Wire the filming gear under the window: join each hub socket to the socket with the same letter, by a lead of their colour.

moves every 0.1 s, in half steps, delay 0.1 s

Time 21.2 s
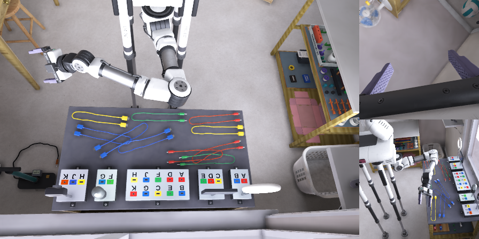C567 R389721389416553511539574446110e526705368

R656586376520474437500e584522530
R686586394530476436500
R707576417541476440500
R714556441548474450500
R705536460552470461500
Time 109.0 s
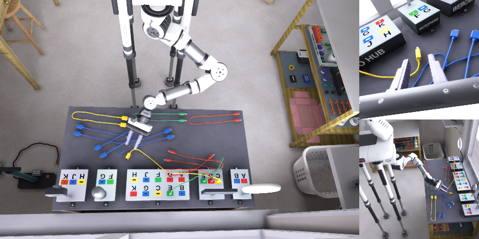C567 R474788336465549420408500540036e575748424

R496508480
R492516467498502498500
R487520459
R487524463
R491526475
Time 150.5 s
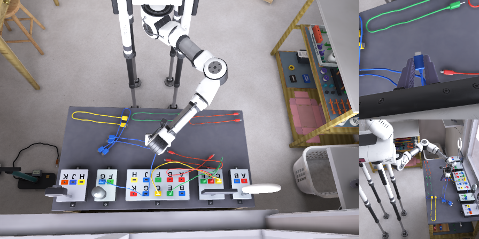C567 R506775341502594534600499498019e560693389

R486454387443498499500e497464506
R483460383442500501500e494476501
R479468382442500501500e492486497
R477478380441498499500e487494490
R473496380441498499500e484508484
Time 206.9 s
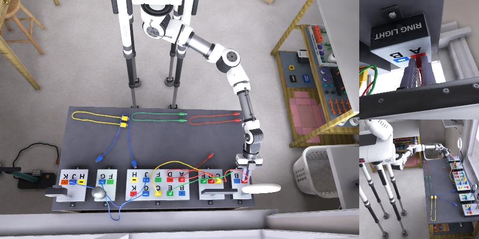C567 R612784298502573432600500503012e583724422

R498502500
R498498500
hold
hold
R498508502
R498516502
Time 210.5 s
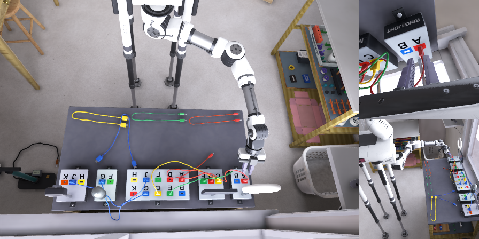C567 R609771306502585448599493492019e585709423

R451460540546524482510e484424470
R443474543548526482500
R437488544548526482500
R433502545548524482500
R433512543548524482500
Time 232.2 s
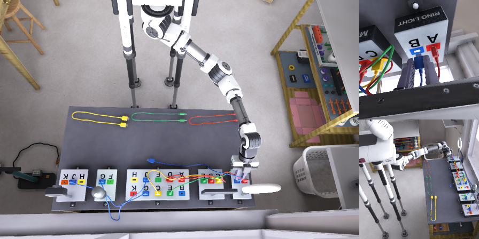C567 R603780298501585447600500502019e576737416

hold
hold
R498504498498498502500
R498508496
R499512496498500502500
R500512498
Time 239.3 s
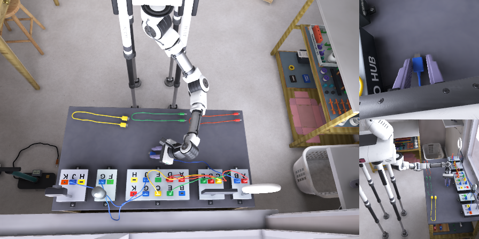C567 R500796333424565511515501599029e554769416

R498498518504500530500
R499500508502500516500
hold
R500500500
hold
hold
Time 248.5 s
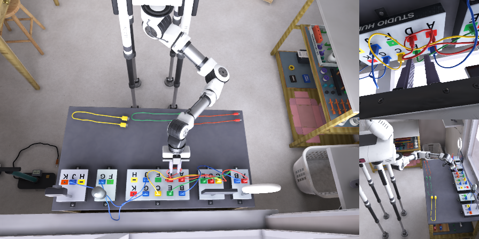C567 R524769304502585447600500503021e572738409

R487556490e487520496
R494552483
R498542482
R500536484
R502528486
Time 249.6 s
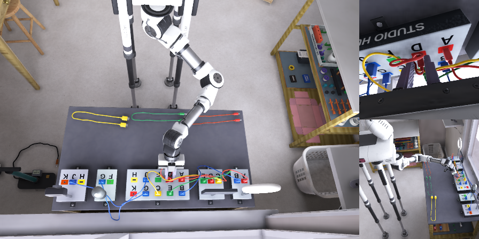C567 R522783298501585447600500502021e568744407

R500502500
hold
hold
hold
hold
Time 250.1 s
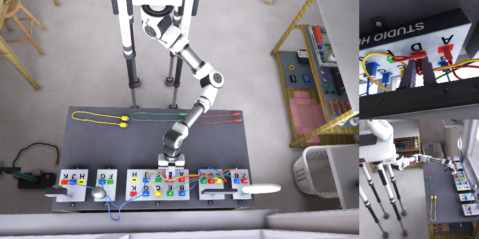C567 R522783298501585447600500502013e568744407

hold
hold
hold
hold
hold
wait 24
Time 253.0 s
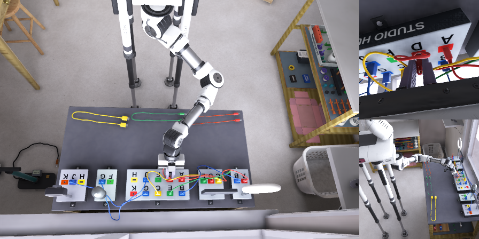C567 R522783298501585447600501502013e568744407

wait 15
R502512500
R502518500
R502526500
R502530500
R500536500
R500540500
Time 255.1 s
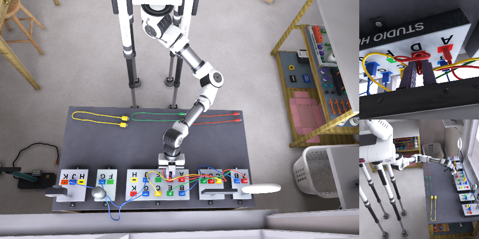C567 R522783298501583445600500502013e568745408

hold
R500538498
R500526498
R500512498e501488490
R500506498
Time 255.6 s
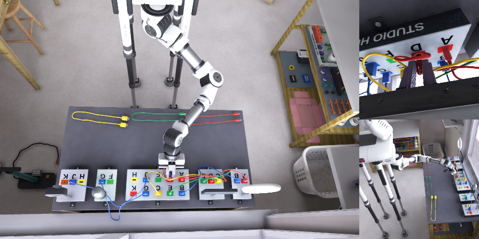C567 R522783299501584445600500502013e568745407

R500504498
R502502498
hold
hold
hold
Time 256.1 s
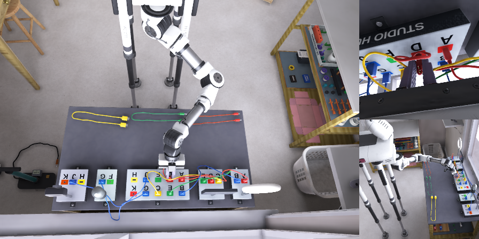C567 R522783298501585447600501502013e568744407

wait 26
R500502500500500500500
hold
hold
hold
R500500500500500500500
hold
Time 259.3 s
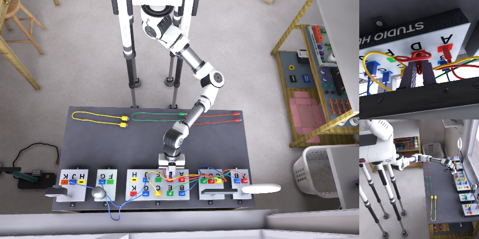C567 R522783298500585447600501502013e568744407

hold
hold
hold
R500500500500500500510
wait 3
R500498502
R501494504502500498500
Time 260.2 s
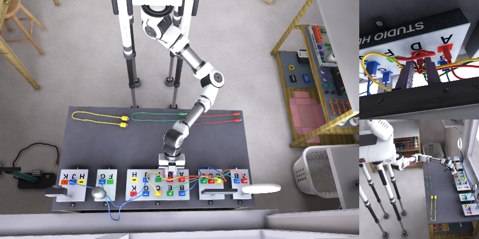C567 R522783299500585447600501502023e568744407

R501480510
R498460518
R500444532502500500500
R502432544504502498500e524466513
R501436558509510491500e528456515
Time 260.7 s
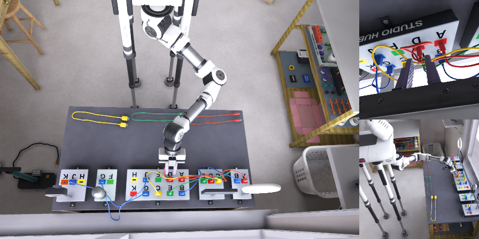C567 R522771305501586448600499502023e572739409

R501446570516518484500e526452513
R502464576524526479506e523448509
R504480578529532474500
R506494580531536472500
R504502582533538472500
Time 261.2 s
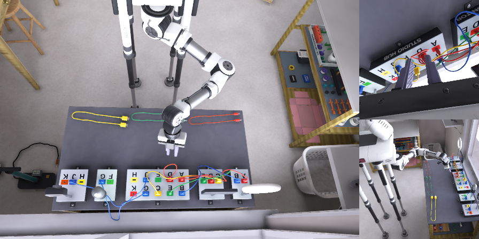C567 R523762326509593465595481475029e577726411

R504508580532538470500
R506512578532538470500e505448495
R506518578534536469500e505422491
R508520578534536469500e500408488
R508522576532536470500e494408487
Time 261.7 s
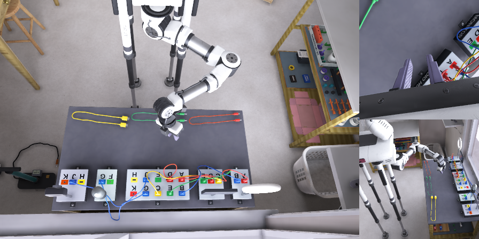C567 R524766347528595488573470438029e579709410

R507524574532538470500e483410478
R507528572532536470500e478438472
R507530568533536472500e469446466
R508536563533536472500e460452457
R508538560530536470500e462474452
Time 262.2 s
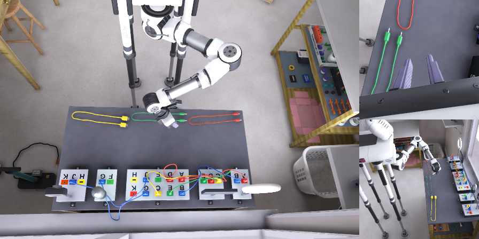C567 R527774365552585501539477411029e572691402

R507542556530536470500e453492443
R506548548531536472500e439494435
R506550535529532474500e440508437
R503548524524526479500
R502538516516518486500
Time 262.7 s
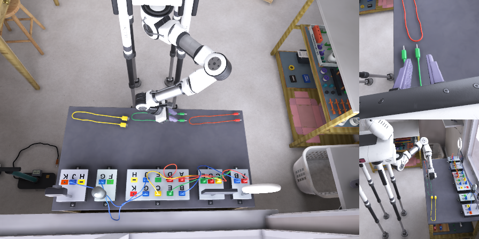C567 R528786377572569502506497400029e558693387

R501526508507510493500
R500514502
R500506500
R500502500500500500500
hold
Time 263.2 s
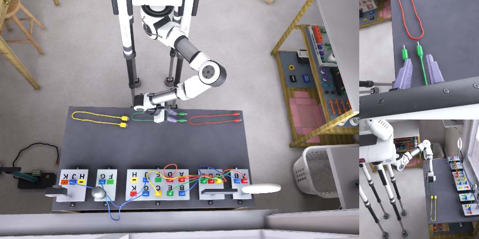C567 R529790378575567501501500400029e556696385

hold
R508502499500498500496
R518506498
R530512498500498500500
R536516499
R532520500500498500500
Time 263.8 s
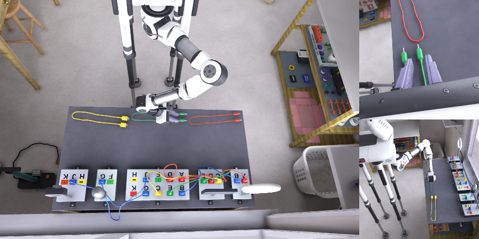C567 R533792377575567502503500400025e559696387

R524522499
R514518498
R506512501
R502506502
hold
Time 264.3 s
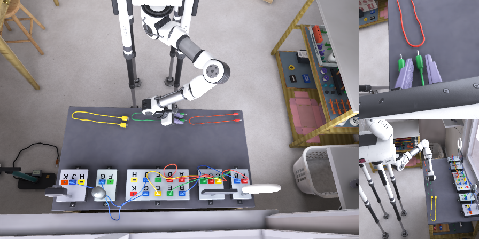C567 R538797377575567503503500400025e561698388

hold
R500500498500500500475
hold
R500500500
hold
hold
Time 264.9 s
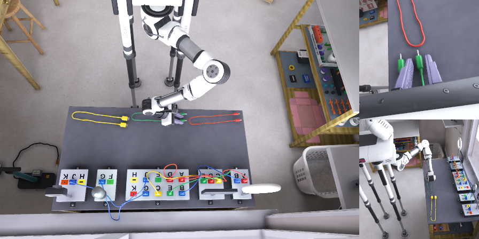C567 R538797377575567502503500400025e561698388

hold
hold
hold
R500498500
R500492500
R500482498498498502500
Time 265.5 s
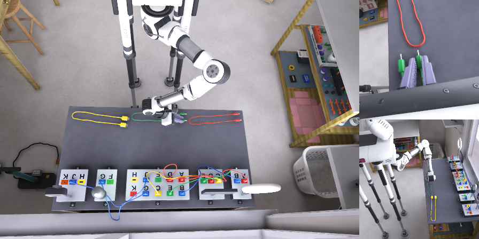C567 R538796377575567502503500400012e561698389

R495466493491492509500e510468519
R490452485484484516500e522454533
R486444470477476523500e528452545
R480442456471470528500
R475446445468468530500
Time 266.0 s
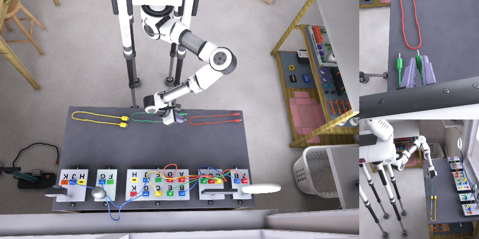C567 R535783371562578502521485403012e567687398

R472452435466466533500
R469458427466466533500
R468464423466466533500
R468468421466466533500e514510518
R468470419466466533500e512512513
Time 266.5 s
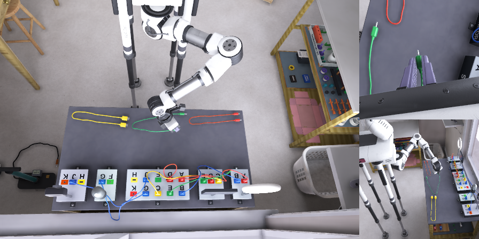C567 R526772352537592491556469423012e574687407

R467470417464468531500
R467474415464468531500
R467476415466466533500
R469478413466466533500e503534494
R469480411464468533500e501536492
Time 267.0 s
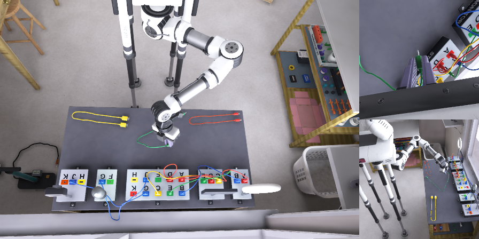C567 R518765329515594469585471456012e575694406

R469484411464468533500e498542488
R471490411464466533500e496552484
R473496413466466531500e494556483
R476508420467470528500
R479522430471474526500
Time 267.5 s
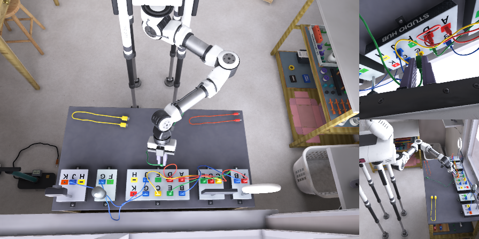C567 R510763306503582443599490491012e573708402

R488540449478482519500e491560491
R492554467485488512500e491552495
R496556484e494542499
R498550496e494534499
R500534500e498522502
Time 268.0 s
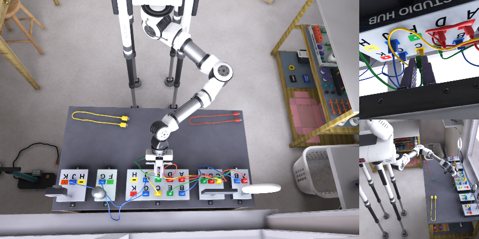C567 R508775298501576434600500502012e571721400

R500520500e498512500
Re500502500
R500504502
hold
R500500500
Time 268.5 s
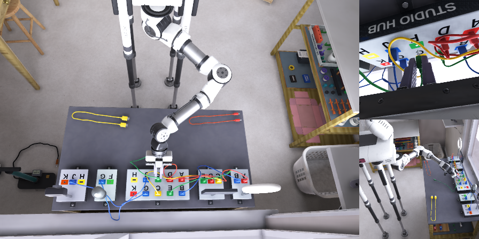C567 R508778298501576435600500502012e571723400

R500500500
R500506500
R500512500
R500514498
R498512500
R498512500
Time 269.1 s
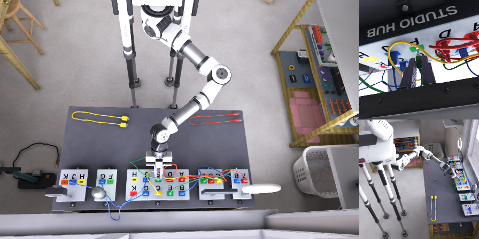C567 R508781298501576435600500502012e570724400

R500514500
R500516500
R500520500
R498524500e498508500
R498526500e496510499
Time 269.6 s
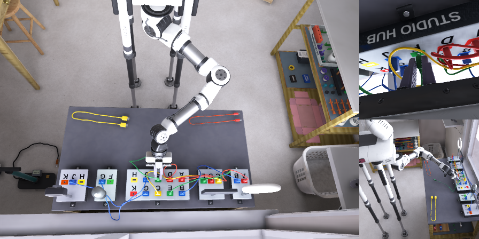C567 R508784298501575434600500502012e570726400

R498532500e496512499
R498534500e496512499
R498536500
R498534498
R498520498
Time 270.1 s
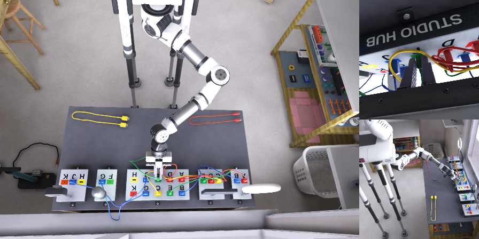C567 R509785298501573432600500502012e570728401

R498506498
R498500498
R498498498
hold
R498498500
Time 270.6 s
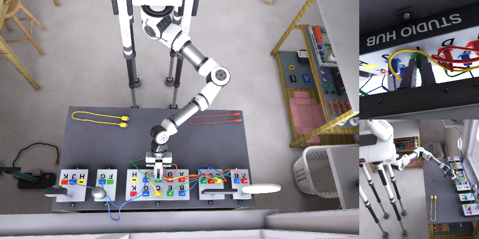C567 R508784298502576435600500502012e570726400

hold
hold
R498498500500500502510
R498498500500500502507
hold
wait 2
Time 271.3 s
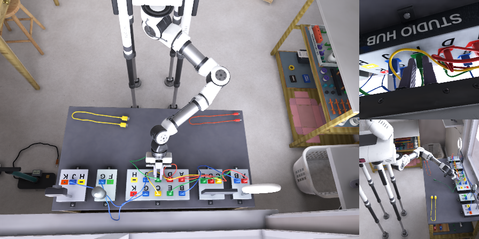C567 R508784298501576435600500502019e570726400

hold
R502498502
R501490506
R500474516
R501456526e513472510
R503442536502500498500e520456516
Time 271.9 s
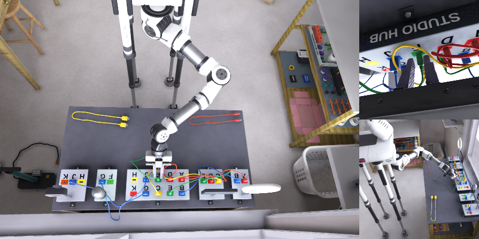C567 R508780300501576435600501502019e572723402

R504432548506502497500e523450521
R507438558516506496500e523442523
R510452565527510493500e516432516
R511470571539514487510
R511488573548516484500
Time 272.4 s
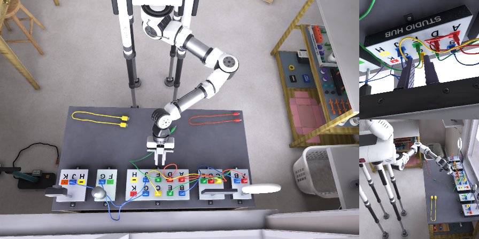C567 R510765315502584446600496496019e577707406

R513504573554518483500
R515514573557518485500
R517522570557518485500
R517526568554518483500e476482469
R516532566554518483500e471486463
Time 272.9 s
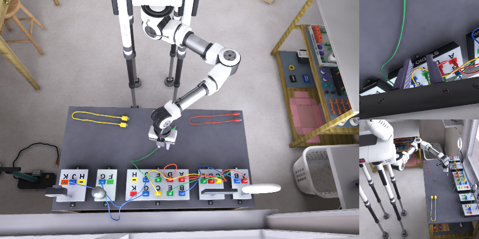C567 R514768334510599490596488476029e572699401

R516534562554518483500e469500460
R515538559554518483500
R515542555554518483500e458516451
R514544549554518483500e447498446
R513546541552518483500e432488438
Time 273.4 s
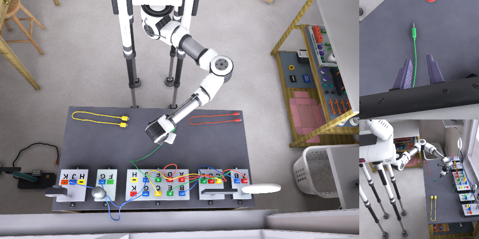C567 R518778350528589535588491454029e562701389

R510544529546516484500e432506442
R506544519539514487500e446530456
R506536513527510491500
R503524508516506496500
R500514502506502499500
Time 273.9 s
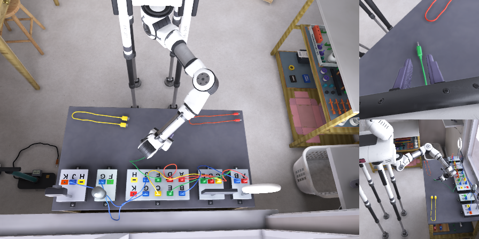C567 R520789356543568559581500442029e550706379

hold
hold
R500500500
hold
R502502504500500500495
R507504509
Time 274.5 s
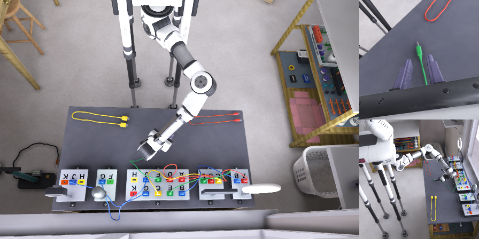C567 R520790357543567560581501442029e549707379

R514508518500498498500
R522514529
R522520529
R517522522
R510520515
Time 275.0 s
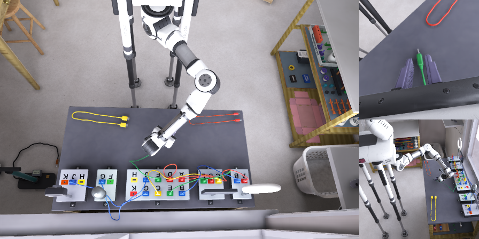C567 R525794363543567560582500442024e554708382

R505516509
R502510504
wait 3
R500500500500500500476
hold
hold
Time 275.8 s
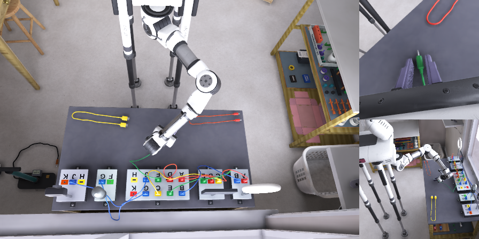C567 R526796364543567561582500442024e555709383

hold
hold
hold
R500496500
R496490501498498500500
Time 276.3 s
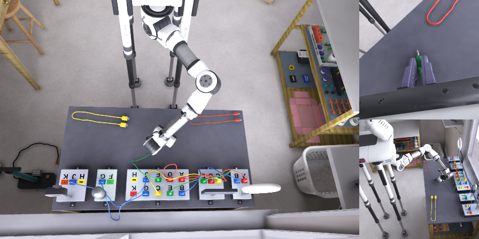C567 R526796364543567561582500442011e555709383

R484480504494498501500
R463472509488496503500
R437470512483494506500e500466502
R413470515475492509500
R399468515471490510500
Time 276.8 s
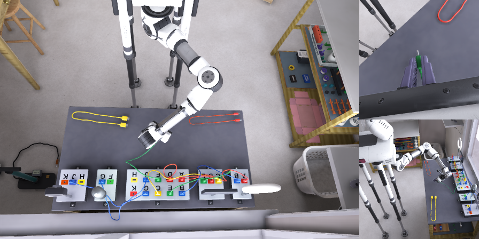C567 R513790366538576552584495446011e555703383

R393464514469488510500
R392462510469488510500e482474488
R394460505469488510500e476468485
R395456499467490512500e470466484
R398454493467490512500e464468482
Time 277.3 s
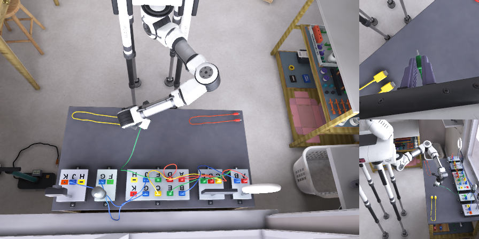C567 R485779369526592530590489457011e550695380

R399448484467490510500
R400446478469490510500
R405446468469490510500
R410446457467488512500e450464484
R416446444467488512500e446460487
